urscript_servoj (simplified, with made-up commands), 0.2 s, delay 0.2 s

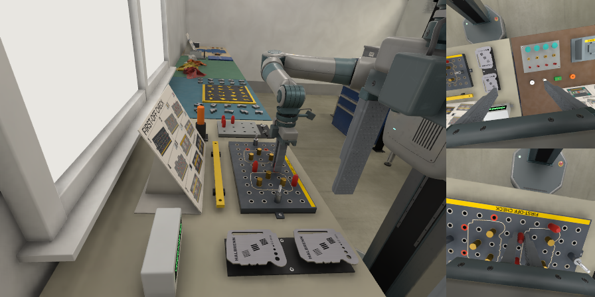R joints 90 33 -98 124 -95 83 -89, 474 -112 24, 0 0 -100, 0 100 0, 17. L joints 124 58 -101 92 108 -107 35, 570 431 313, 0 0 -100, 0 100 0, 128. Torso joints 684. Base. Camera 746 580 485, -9 -87 -49, -100 7 6
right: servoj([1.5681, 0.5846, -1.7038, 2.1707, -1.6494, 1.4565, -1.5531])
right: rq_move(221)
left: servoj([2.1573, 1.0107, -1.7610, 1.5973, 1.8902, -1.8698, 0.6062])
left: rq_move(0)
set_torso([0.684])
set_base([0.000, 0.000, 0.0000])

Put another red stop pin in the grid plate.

right: servoj([1.5646, 0.5858, -1.7070, 2.1732, -1.6567, 1.4555, -1.5508])
right: rq_move(187)
